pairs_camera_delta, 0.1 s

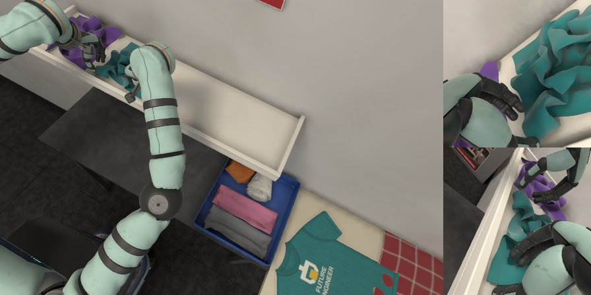R -231 -166 678, -7 39 92, -69 -68 24, 37, tips 13 14 105, 18 64 106, 3 64 106. L -356 -240 677, -13 54 83, -15 82 -55, 32, tips 12 -17 104, 18 -62 105, 3 -62 105. Base. Camera 1776, 12 -45 -89

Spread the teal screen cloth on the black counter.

R: position x=+0 y=+0 z=+0 thumb thumb_x=+0 thumb_y=-1 thumb_z=+0 index index_x=+0 index_y=-1 index_z=+0 middle middle_x=+0 middle_y=+0 middle_z=+0 | L: position x=-1 y=+1 z=+1 rotation rx=+0.0 ry=+0.0 rz=+0.1 grip=+1 thumb thumb_x=+0 thumb_y=+0 thumb_z=+0 index index_x=+0 index_y=+1 index_z=+0 middle middle_x=+0 middle_y=+0 middle_z=+0 | base forward=+0 left=+0 turn_left=+0.0
